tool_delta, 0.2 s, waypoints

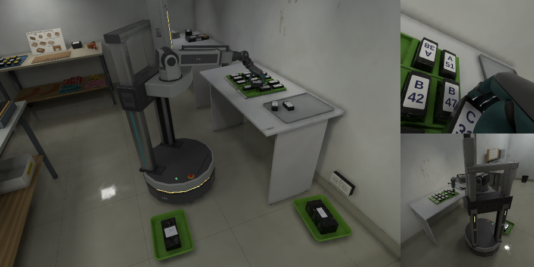R 375 763 1741, 0 100 0, 98 0 -21, 87, tips 15 -2 122, 21 100 120, 4 99 123, -12 99 120, -28 95 101. Base. Camera 1587, -4 57 82, 100 8 0

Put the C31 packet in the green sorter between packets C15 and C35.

R545451500500501471485t499512501i500498500m500494501r501497501 B500500500
